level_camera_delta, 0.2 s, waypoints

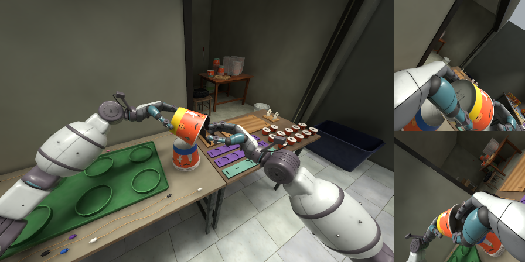R 61 304 419, -99 0 14, 14 0 99, 40, tips 21 28 154, 33 88 155, 9 88 154. L -94 292 519, 91 33 -25, -26 1 -96, 112, tips 21 11 153, 30 -122 156, 6 -121 155. Base. Head 0 35. Camera 1412, 0 57 82, 100 0 0

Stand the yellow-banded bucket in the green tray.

R500501500500500500501t500500500i500500500m500500500 L494508490495479474484t500490503i500501500m500503500 B500500500
